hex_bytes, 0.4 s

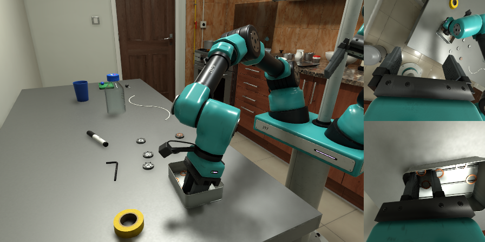R 31 387 473, -29 95 -11, -35 0 94, 28. L 334 104 447, -53 81 -23, -68 -26 68, 94. Camera 407, 0 39 92, 100 -1 0

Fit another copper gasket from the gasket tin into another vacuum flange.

800800800800800800CE6800800800800800800000
